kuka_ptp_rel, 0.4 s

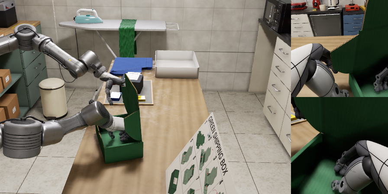R joints 82 36 -91 83 57 -36 88, 783 20 24, -5 41 -91, 100 8 -2, 20, tips 16 32 134, 25 69 135, 6 69 135, -11 66 129. L joints 90 56 -97 89 75 -28 80, 811 150 124, 2 -50 -86, -100 -5 0, 50, tips 13 -18 134, 25 -86 136, 7 -83 136, -11 -85 132. Torso joints 664. Base. Camera 626 -1158 792, 21 87 -44, 97 -23 1

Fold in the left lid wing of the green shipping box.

R: PTP_REL {A1 -0.01, A2 0.02, A3 0.00, A4 -0.01, A5 0.05, A6 0.03, A7 -0.05}
R: GRIP(20.6)
R: SET_ring({ring_x -1.2, ring_y 3.5, ring_z 2.0})
L: PTP_REL {A1 -4.27, A2 3.18, A3 3.48, A4 10.01, A5 -24.72, A6 -5.15, A7 20.77}
L: GRIP(48.0)
L: SET_index({index_x -1.1, index_y 1.9, index_z -0.3})
